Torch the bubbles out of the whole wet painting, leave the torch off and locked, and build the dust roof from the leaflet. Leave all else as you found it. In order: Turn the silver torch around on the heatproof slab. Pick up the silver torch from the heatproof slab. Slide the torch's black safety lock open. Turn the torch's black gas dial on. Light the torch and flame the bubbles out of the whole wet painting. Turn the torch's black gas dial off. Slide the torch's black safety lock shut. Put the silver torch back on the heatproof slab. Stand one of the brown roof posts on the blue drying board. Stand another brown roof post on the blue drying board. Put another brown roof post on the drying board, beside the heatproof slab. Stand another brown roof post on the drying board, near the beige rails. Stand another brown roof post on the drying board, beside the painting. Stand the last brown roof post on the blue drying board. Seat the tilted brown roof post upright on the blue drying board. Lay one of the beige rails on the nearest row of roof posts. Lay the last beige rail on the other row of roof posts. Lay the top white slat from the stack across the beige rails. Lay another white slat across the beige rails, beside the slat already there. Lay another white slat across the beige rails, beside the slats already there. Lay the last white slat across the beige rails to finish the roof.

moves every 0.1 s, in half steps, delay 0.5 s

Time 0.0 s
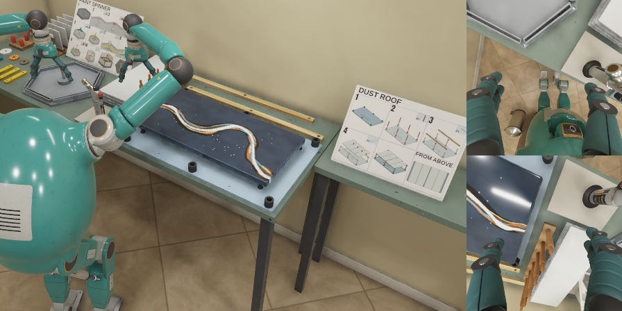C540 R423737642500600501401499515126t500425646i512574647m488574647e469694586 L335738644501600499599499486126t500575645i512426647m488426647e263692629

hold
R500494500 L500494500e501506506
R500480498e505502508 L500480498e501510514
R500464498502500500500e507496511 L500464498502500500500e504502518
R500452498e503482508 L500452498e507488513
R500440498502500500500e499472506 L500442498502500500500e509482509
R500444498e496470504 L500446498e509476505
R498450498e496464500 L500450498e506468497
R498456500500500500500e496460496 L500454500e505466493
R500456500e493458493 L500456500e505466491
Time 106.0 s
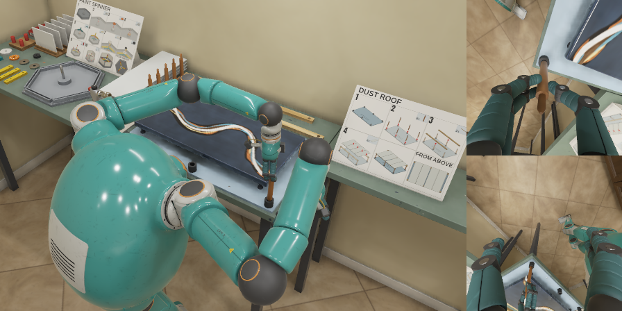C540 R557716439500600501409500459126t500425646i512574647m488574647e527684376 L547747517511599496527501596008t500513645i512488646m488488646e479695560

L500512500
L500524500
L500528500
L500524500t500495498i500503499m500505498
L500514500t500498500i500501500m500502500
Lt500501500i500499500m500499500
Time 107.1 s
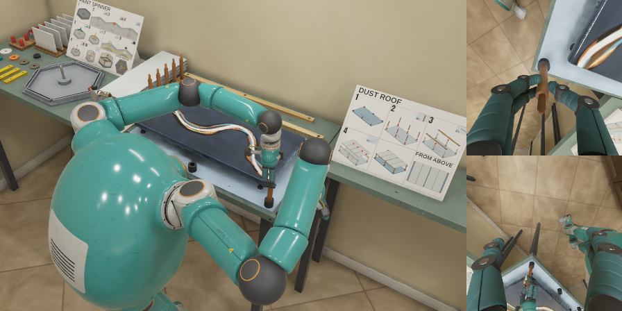C540 R557716439500600501409500459126t500425646i512574647m488574647e527684376 L547754517510599496527501596009t500514645i512488646m488487646e480699561

hold
Li500498501
hold
hold
L500486500t500501501
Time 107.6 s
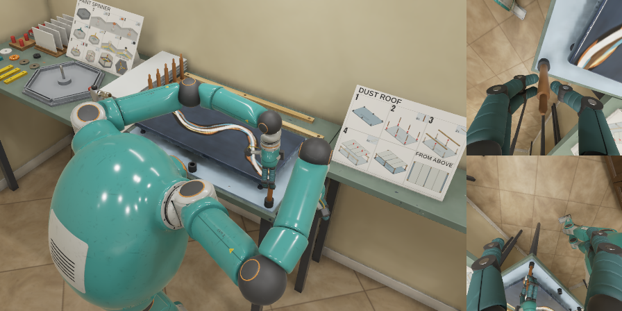C540 R557716439500600501409500459126t500425646i512574647m488574647e527684376 L547754517510599496527501596018t500519645i512483646m488483646e480699561

L500470500
L500442500
L498420502
L493416509500498500500
L484428520500494500500
L466454542500488500500
L450478561500482500500
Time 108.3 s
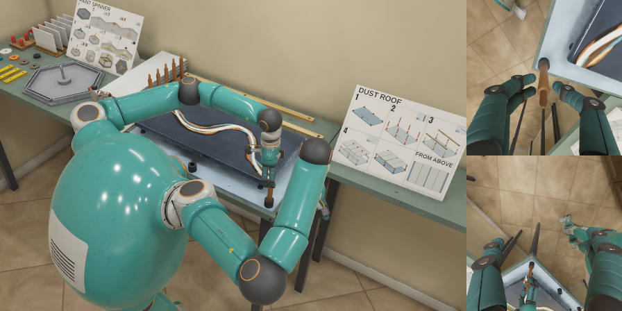C540 R557716439500600501409500459126t500425646i512574647m488574647e527684376 L547752517510599496527501596026t500522645i512479647m488480646e479697561

L437496578500476500500
L432500585500474500500
L432502585500476500500
L432502585500476500500
L430502585500474500500
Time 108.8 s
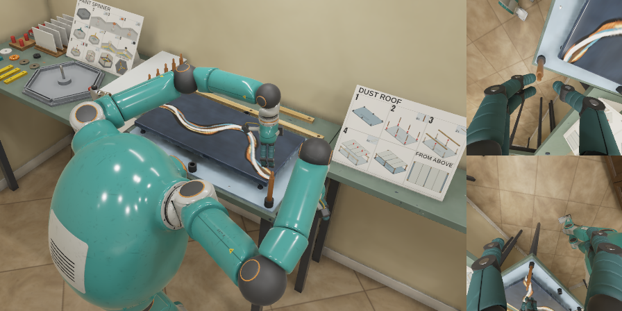C540 R557716438500600501409500459126t500425646i512574647m488574647e527684376 L544733520511599497524501597026t500523646i512479647m488480646e476687564

L430500585500474500500
L430502585500474502500
L430502587500474502500
L432502585500476500500
L432502585500476500500
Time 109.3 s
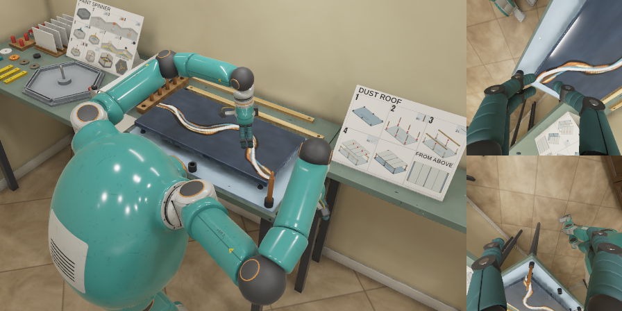C540 R557716438500600501409500459126t500425646i512574647m488574647e527684376 L525732544512599500500500600026t500523646i512479647m488480646e458687586

L430502587500474500500
L430500587500474502500
L430502585500476502500
L432502585502476500500
L432502585502474500500
